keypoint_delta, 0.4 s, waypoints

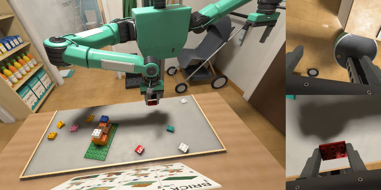R 18 476 502, 1 100 0, -100 1 -6, 47. L 515 247 655, 0 100 0, -99 0 -17, 110. Base. Camera 567, -4 65 76, 100 7 0

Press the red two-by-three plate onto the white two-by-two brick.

R404475431477501524519500473 L500500500501501500501500500
